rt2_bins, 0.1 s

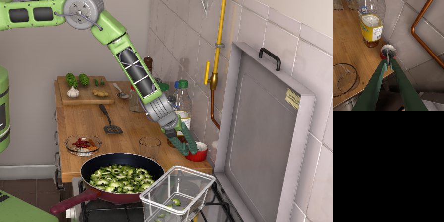R 685 509 71, 4 70 -71, 87 32 36, 7. Camera 1466 -1045 906, -46 81 -37, 85 53 9

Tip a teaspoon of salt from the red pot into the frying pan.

0 127 127 127 131 139 123 255
